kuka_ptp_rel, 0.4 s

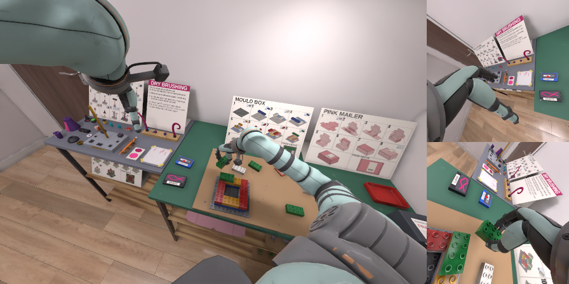R joints 11 55 -3 120 77 -87 38, 442 -323 110, 0 -1 -100, 95 31 0, 27, tips 13 19 104, 18 58 105, 3 60 105. L joints 133 37 -92 95 119 -90 113, 475 -44 397, 0 0 -100, -100 0 0, 81, tips 13 10 103, 18 -89 104, 3 -90 105. Torso joints 265. Base. Camera 121 -47 599, 62 -41 -67, -52 -85 5

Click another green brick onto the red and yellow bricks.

R: PTP_REL {A1 -1.99, A2 3.31, A3 3.80, A4 -6.27, A5 24.95, A6 -0.40, A7 -37.12}
R: GRIP(12.9)
L: PTP_REL {A1 -0.05, A2 0.02, A3 -0.01, A4 0.05, A5 -0.05, A6 0.04, A7 0.01}
